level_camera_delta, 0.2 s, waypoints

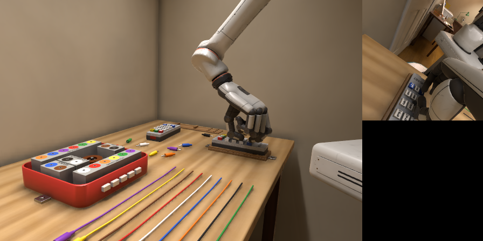R 209 240 800, 0 100 1, 87 0 -50, 2, tips 24 49 154, 26 83 155, 9 62 105, -14 57 94, -31 56 84. Base. Camera 281, 1 21 98, 100 -3 0

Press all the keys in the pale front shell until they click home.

R498497501500500501501t500499501i500500502m500499499r500500500l501500500 B500500500
